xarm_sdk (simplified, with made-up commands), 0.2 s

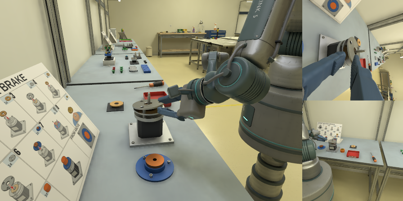R 497 300 156, 66 -58 -47, -7 -67 74, 18. Base. Camera 437 813 376, 18 -91 -38, -98 -19 0
arm.set_servo_cartesian([497.0, 300.3, 155.8, 122.5, -28.9, 31.7])
arm.set_gripper_position(175)
base.move(0.0, 0.0, 0.0)

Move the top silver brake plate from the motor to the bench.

arm.set_servo_cartesian([499.7, 296.8, 153.5, 117.1, -11.2, 43.1])
base.move(-0.1, -0.1, 0.0)
